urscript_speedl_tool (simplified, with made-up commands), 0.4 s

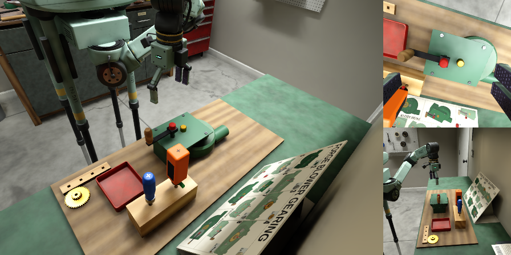R -38 351 529, 0 100 0, 53 0 85, 120. Camera 623, 5 68 73, 100 -8 0

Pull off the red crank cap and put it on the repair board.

speedl(in_tool([-0.009, -0.009, 0.010, 0.00, 0.00, -0.70]), a=5)
rq_move(0)
